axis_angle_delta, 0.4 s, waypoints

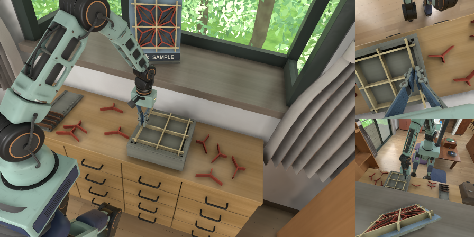R 472 -182 134, 0 0 -100, -1 100 0, 5. Base. Camera -269 -451 934, 71 11 -69, 26 -96 12

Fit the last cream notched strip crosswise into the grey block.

position: 0.2 0.1 -0.6; gripper: 0.0
base: 0.0 0.0 0.0
